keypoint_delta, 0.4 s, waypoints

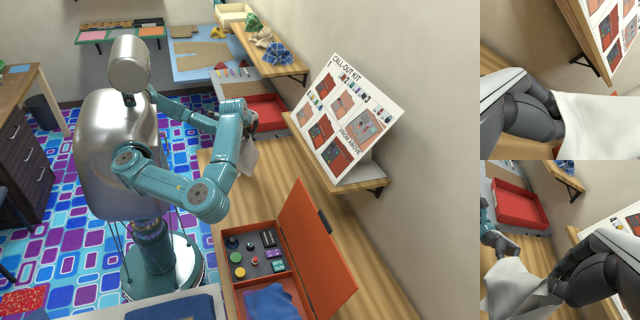R 26 642 854, 1 99 13, 53 -12 84, 0, tips 13 45 122, 20 56 125, 4 56 124. L 29 829 971, 4 -11 -99, -99 -13 -3, 0, tips 15 -39 126, 22 -50 126, 5 -46 125. Base. Camera 1012, 0 66 75, 100 0 0

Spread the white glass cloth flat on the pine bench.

R500539497498500476494502488t505519490i499483493m501493497 L518454528445552508454550498t504466484i497522490m500508495 B500500500
